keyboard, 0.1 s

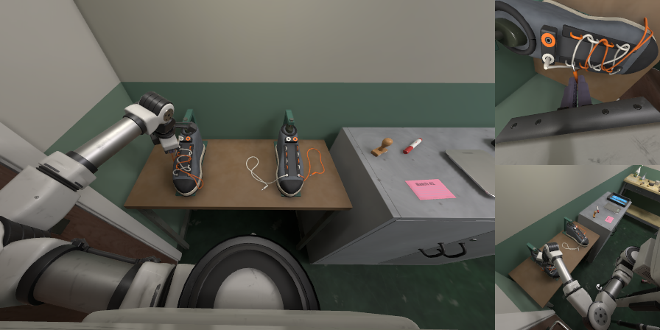R -293 449 448, -25 93 26, 45 35 -82, 5. Base. Camera 602, 0 77 63, 100 0 0

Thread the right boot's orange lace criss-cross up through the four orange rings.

> d6 f2 w2 e3 j2 x5
